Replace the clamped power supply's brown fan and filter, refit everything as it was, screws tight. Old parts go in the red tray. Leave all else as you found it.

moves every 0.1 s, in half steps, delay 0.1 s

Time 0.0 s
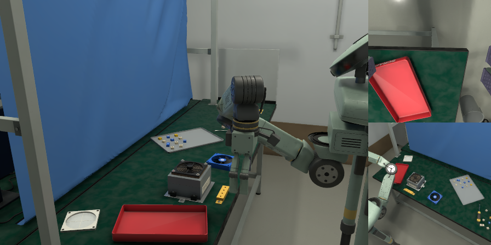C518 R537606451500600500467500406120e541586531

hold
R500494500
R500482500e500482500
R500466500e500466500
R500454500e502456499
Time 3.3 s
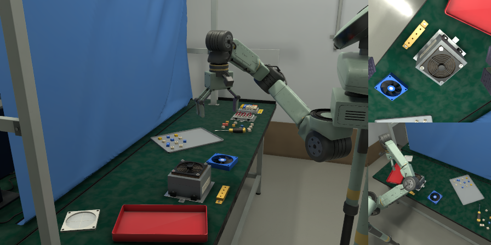C518 R528584534500600500406500466120e585566589

hold
hold
hold
hold
B501497500
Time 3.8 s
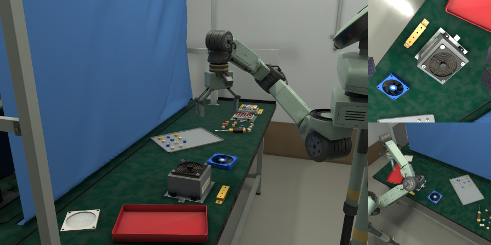C518 R528584534500600500406500466120e585566589

B501493500
B502487500
B504482500
B505477500
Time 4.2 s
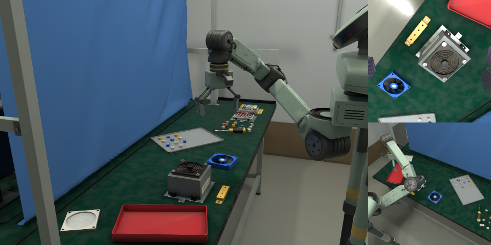C518 R529584538500600500406500466120e585566594

B505473500
B506469500
B507465500
B507463500
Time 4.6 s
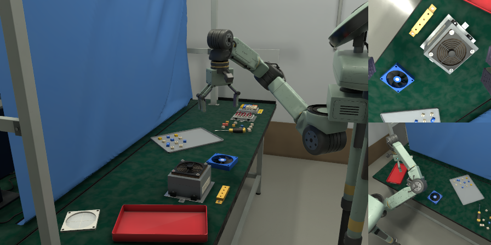C518 R531584552500600500406500466120e587566607

B508460500
B509458500
B509458500
B508457500
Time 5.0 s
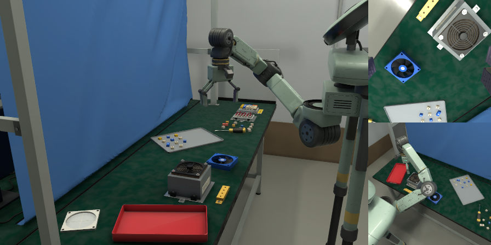C518 R533584570500600500406500466120e590566625

B508457500
B508458499
B508460499
B508462500
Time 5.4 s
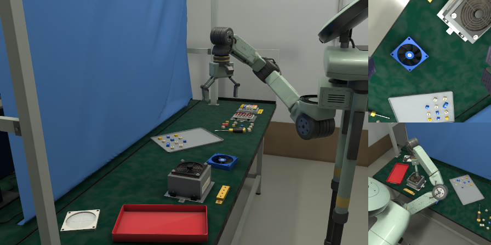C518 R536584588500600500406500467120e593566644

B507465500
B506469500
B505472500
B505476500
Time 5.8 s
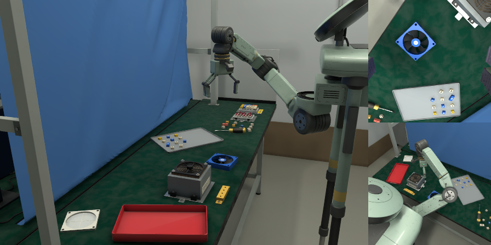C518 R538584602500600500406500466120e595566658

B504481500
B503486500
B502491500
hold
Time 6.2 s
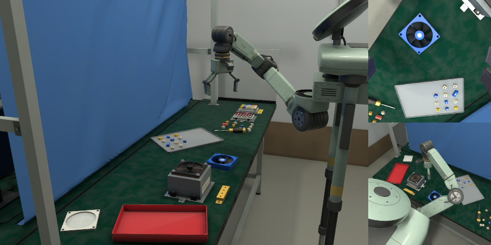C518 R539584609500600500406500466120e596566664

hold
hold
hold
hold
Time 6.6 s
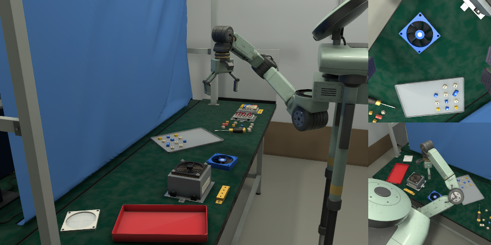C518 R539584609500600500406500466120e596566664

hold
hold
R505508515500518500460
R511518532500540500460
R519526551501560502460
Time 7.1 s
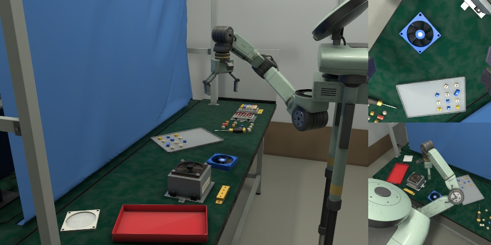C518 R539586611500600500403500475117e600566666

R523532564499576503460
R524536572499586503460
R525538574498588501460
R526538571498586501460
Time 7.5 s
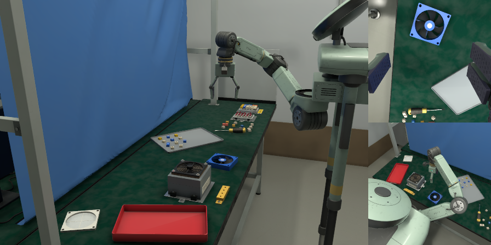C518 R544593625499600500405499532084e617566671

R526536571499586503500
R526536571499586503500e568512509
R524536572499588503500e558520510
R524538572498588501500
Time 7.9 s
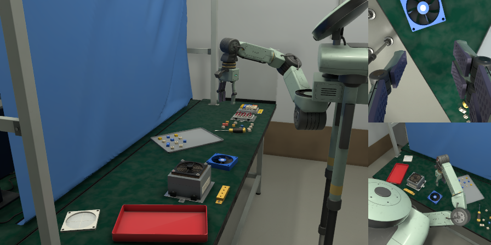C518 R550601641497600500445499583048e633568673

R524538572498586501500e554518505
R526538571499586503500e547530508
R525540574499588503500
R524536572497588503500
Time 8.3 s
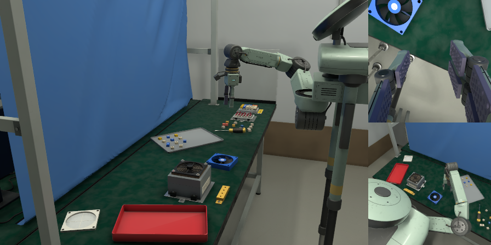C518 R555609656496600500507500600048e644573674

R525534570496586501500
R526536571496586501500
R524538572497586503500e537504492
R527538573497588503500e531532504
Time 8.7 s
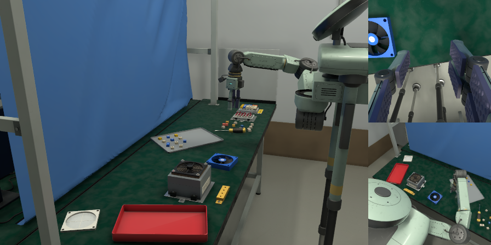C518 R560617672495600500566503575048e654572672

R526538571496586501500e525530504
R525538574496588501500e524512496
R524536572497588503500
R525536570495588504500
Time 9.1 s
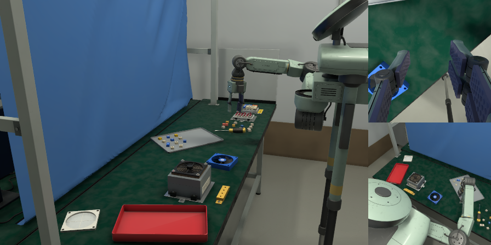C518 R566626688494600500598506519048e659577672

R527538573494588502500
R524538572494586502500
R524538572494588502500
R523536570494586502500
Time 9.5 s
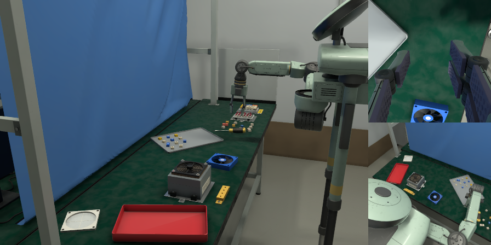C518 R571634703492600500589507455048e661577671

R527538573494588502500
R527538573495588504500
R524538572495586504500e496516508
R523536568494584502500e491516509
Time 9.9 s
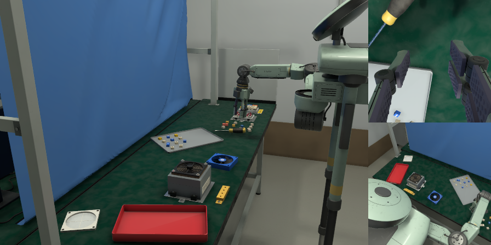C518 R577642719491600501543505410048e660579672

R522536566492582503500e487516511
R520526552494564502500e490514508
R512518536498542501500
R506510519500522500500
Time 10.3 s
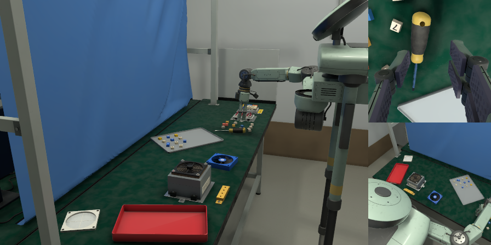C518 R581649732490599501491500400048e657582674

hold
hold
R499498498
R500498500500500500500
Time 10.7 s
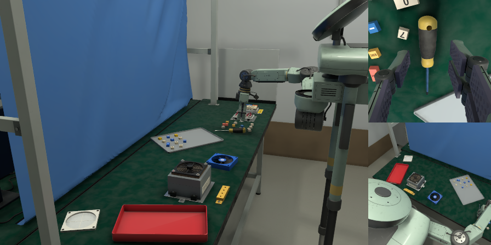C518 R582650733490599502485500401048e657582675

R500500500
R494512502500500500491
R487534504
R485550505
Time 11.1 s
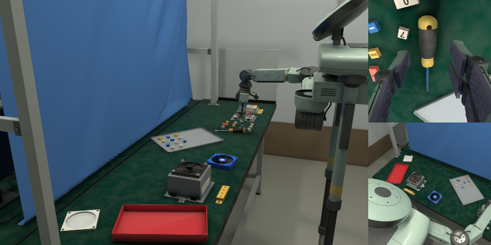C518 R581651734490599502485500401047e656584675

R487554504500502500500
R491552503
R496546501
R498542501
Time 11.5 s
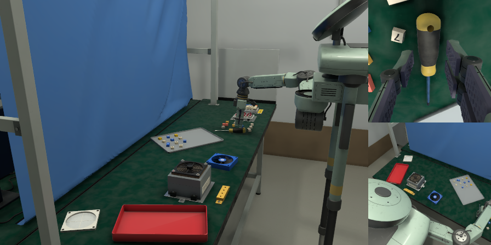C518 R578663735490599501484500401039e654590677

R500540500
R500532500
hold
hold
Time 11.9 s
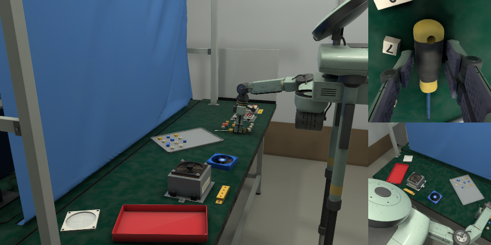C518 R578670735490599501484500401039e654592678

hold
R500500500
hold
R500504500
R500508500
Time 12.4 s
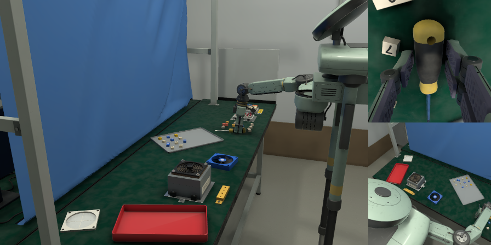C518 R578670734490599502484500401039e654593678

R500512500
R500512500
R500512500
R500500500
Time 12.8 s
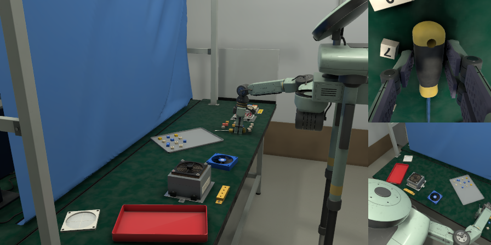C518 R578672735490599501484500401039e654593678

hold
hold
hold
hold
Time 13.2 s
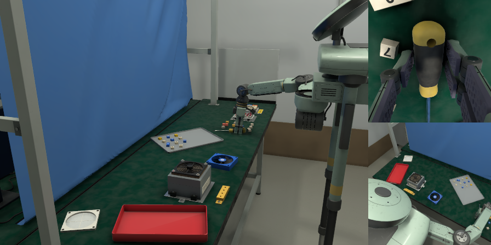C518 R578672735490599501484500401039e654593678

hold
R500498500
R500496500
hold
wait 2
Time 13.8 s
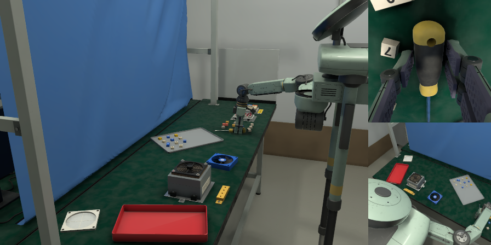C518 R578671735490599501484500401039e654593678

R500500500501500502461
hold
hold
hold
R499500498
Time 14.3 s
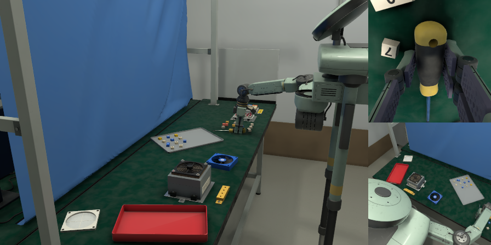C518 R578671735489599502484500401032e654593678

hold
hold
hold
hold
